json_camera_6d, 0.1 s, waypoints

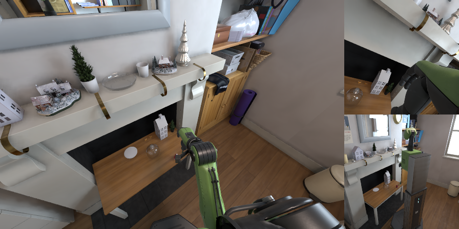R 46 137 617, -11 50 86, -20 -86 47, 51, tips 15 14 124, 21 80 125, 4 80 125, -13 80 121. Base. Head -14 45. Camera 1057, 0 -71 -70
{"arm": {"position": [0.046, 0.137, 0.617], "rotation": [-0.974, 0.119, -0.191, -0.197, -0.859, 0.473], "gripper": 0.051, "thumb": [0.015, 0.014, 0.124], "index": [0.021, 0.080, 0.125], "middle": [0.004, 0.080, 0.125], "ring": [-0.013, 0.080, 0.121]}, "base": [0.000, 0.000, 0.000], "head": [-0.249, 0.781]}

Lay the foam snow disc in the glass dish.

{"arm": {"position": [0.047, 0.160, 0.624], "rotation": [-0.975, 0.118, -0.190, -0.196, -0.857, 0.476], "gripper": 0.052, "thumb": [0.015, 0.014, 0.124], "index": [0.021, 0.079, 0.125], "middle": [0.004, 0.080, 0.125], "ring": [-0.013, 0.080, 0.121]}, "base": [0.000, 0.000, 0.000], "head": [-0.248, 0.779]}
